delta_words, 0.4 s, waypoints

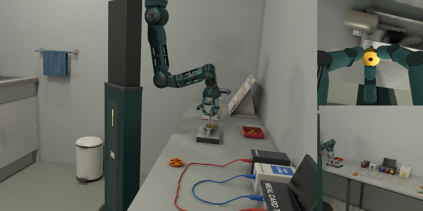R 298 343 1481, 1 100 -1, -51 0 -86, 20, tips 0 -18 151, 16 9 151, -16 9 151. Base. Camera 453, 1 21 98, 100 -4 0

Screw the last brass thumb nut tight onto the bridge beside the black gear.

R left 1 down 10 near 1 tipaway 1 close 15t500510495i485492492m514493493 B500500500
